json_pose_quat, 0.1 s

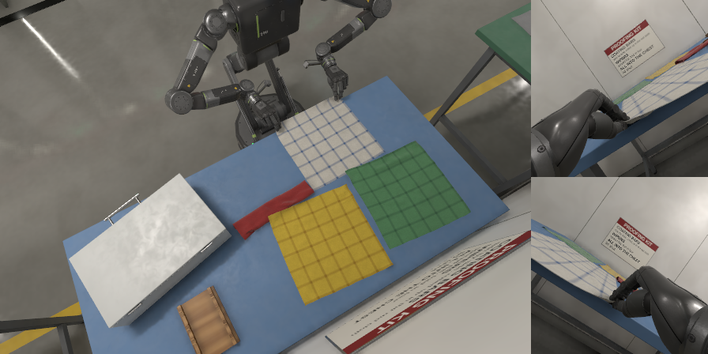R 388 -158 868, 70 12 -71, 71 7 70, 0, tips 14 40 125, 25 46 124, 6 50 127, -10 42 56, -22 42 51. L 389 159 868, 69 -12 -71, -71 8 -70, 0, tips 16 -43 125, 27 -49 125, 6 -47 125, -10 -43 56, -22 -42 51. Base. Camera 1019 -484 2019, -36 13 -92, 48 87 -6
{"right": {"position": [0.388, -0.158, 0.868], "rotation": [0.240, 0.613, 0.692, 0.297], "gripper": 0.000, "thumb": [0.014, 0.040, 0.125], "index": [0.025, 0.046, 0.124], "middle": [0.006, 0.050, 0.127], "ring": [-0.010, 0.042, 0.056], "little": [-0.022, 0.042, 0.051]}, "left": {"position": [0.389, 0.159, 0.868], "rotation": [0.237, -0.611, 0.694, -0.298], "gripper": 0.000, "thumb": [0.016, -0.043, 0.125], "index": [0.027, -0.049, 0.125], "middle": [0.006, -0.047, 0.125], "ring": [-0.010, -0.043, 0.056], "little": [-0.022, -0.042, 0.051]}, "base": [0.000, 0.000, 0.000]}

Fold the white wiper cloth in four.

{"right": {"position": [0.398, -0.159, 0.886], "rotation": [0.224, 0.620, 0.697, 0.282], "thumb": [0.018, 0.072, 0.110], "index": [0.019, 0.034, 0.118], "middle": [0.004, 0.033, 0.117], "ring": [-0.011, 0.044, 0.055]}, "left": {"position": [0.399, 0.160, 0.885], "rotation": [0.223, -0.617, 0.700, -0.283], "thumb": [0.018, -0.072, 0.110], "index": [0.019, -0.036, 0.120], "middle": [0.005, -0.035, 0.117], "ring": [-0.010, -0.042, 0.056], "little": [-0.021, -0.041, 0.052]}}
